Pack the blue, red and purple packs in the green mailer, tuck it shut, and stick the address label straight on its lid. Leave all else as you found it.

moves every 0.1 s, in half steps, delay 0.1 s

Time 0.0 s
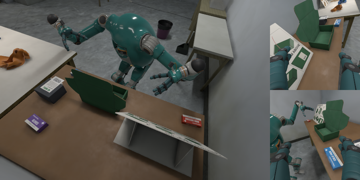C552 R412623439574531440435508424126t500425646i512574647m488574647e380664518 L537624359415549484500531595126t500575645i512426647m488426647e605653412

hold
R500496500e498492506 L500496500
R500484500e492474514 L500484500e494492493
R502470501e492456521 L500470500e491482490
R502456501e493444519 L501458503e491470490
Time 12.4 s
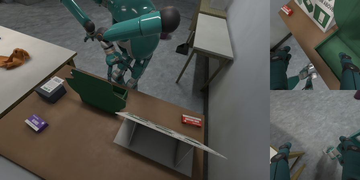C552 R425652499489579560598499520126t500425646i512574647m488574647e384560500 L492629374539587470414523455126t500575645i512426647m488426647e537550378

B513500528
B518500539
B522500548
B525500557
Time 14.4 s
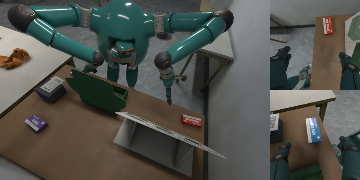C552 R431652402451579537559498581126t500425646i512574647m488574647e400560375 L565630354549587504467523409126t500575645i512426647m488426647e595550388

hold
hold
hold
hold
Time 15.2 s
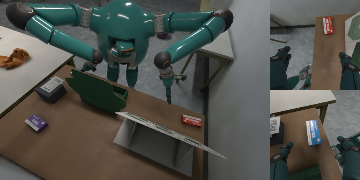C552 R429650403450579536557499582115t500433646i512565647m488565647e399559376 L565629354549587504467523409126t500575645i512426647m488426647e595550388

R458510527502486505500t500507500i500496500m500496500
R464516523502488505500t500506500i500496500m500496500
R472522517500490504500t500498501i500497500m500497500
R481526512501494503500t500510502i500487501m500487501
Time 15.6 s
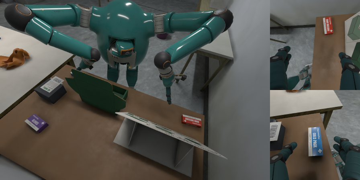C552 R420652409444576532549500587099t500442646i512558647m488558647e396561377 L565629354549587504467523409126t500575645i512426647m488426647e595550388

R486524508t500501500i500498500m500498500
R490520505t500510500i500493500m500493500
R495512502t500497498i500505499m500505499
hold
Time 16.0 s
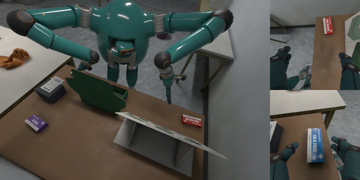C552 R417657410443576531547500588087t500447647i512551647m488551647e395565376 L565630354549587504467523409126t500575645i512426647m488426647e595550388

hold
hold
R497514501t500510500i500490500m500491500
R493526502t500515500i500487500m500487500e511516493
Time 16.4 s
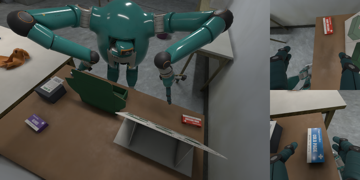C552 R417658410443576531547500588096t500443645i512556646m488556646e395566376 L565629354549587504467523409126t500575645i512426647m488426647e595550388

R490532503i500487500e509520493
R492530504t500507500i500488500m500488500e504522495
R490528505i500488500m500488500e501526498
R490528503t500502500i500488500m500488500e496524499
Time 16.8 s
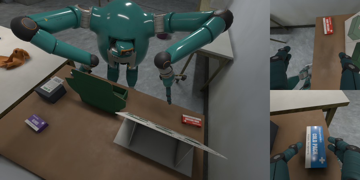C552 R415664411442575531547500588067t500457645i512541646m488541646e396570374 L565629354549587504467523409126t500575645i512426647m488426647e595550388

R492528505500500500500t500505500i500489500m500489500
R492522504t500511500i500495500m500500501
R495514502t500512500i500501500m500503500
Rt500505499i500495499m500495499
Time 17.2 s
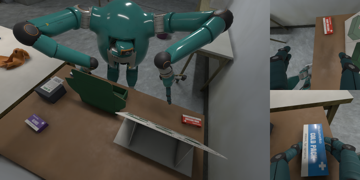C552 R413670412442575531547500588053t500462646i512531647m488533647e396575374 L565630354549587504467523409126t500575645i512426647m488426647e595550388

Rt500517496i500482496m500482496
Rt500529490i500470491m500471492
Rt500533488i500470490m500471491
Rt500535488i500469490m500471491
hold
